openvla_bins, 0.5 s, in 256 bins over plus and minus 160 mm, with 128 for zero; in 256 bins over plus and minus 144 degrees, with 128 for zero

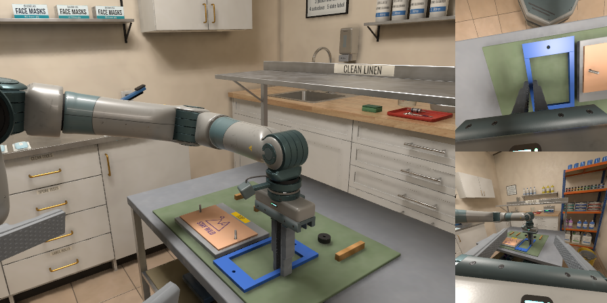R -106 92 291, 52 -20 83, 83 33 -44, 128. L 116 244 736, 3 96 29, -55 -23 81, 12. Base. Camera 479, -4 -95 -30

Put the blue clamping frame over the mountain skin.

128 128 128 128 128 128 255 110 72 146 128 113 123 0 128 128 128
